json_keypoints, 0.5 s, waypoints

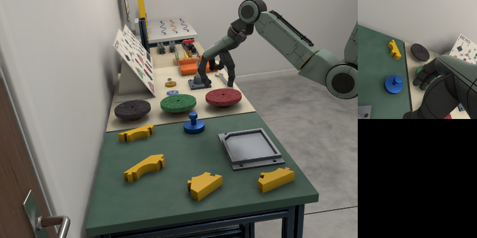R 575 -164 179, -1 0 -100, 99 -16 -1, 63, tips 20 11 149, 30 91 150, 8 93 150, -13 48 80. Base. Camera 328 926 582, 31 -85 -43, -95 -30 -10
{"arm": {"points": [575.9, -163.9, 299.0, 534.3, -157.6, 179.3, 615.9, -170.6, 178.7], "thumb": [19.6, 10.6, 148.7], "index": [30.5, 91.3, 150.1], "middle": [7.9, 93.4, 149.9], "ring": [-13.3, 48.2, 80.0]}, "base": [0.0, 0.0, 0.000]}

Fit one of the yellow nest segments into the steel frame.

{"arm": {"points": [645.3, -35.0, 257.6, 613.6, -25.1, 137.6, 677.0, -43.5, 137.5], "thumb": [19.6, 19.6, 148.7], "index": [30.5, 86.9, 150.1], "middle": [7.8, 88.2, 149.9], "ring": [-13.3, 48.2, 79.0]}}
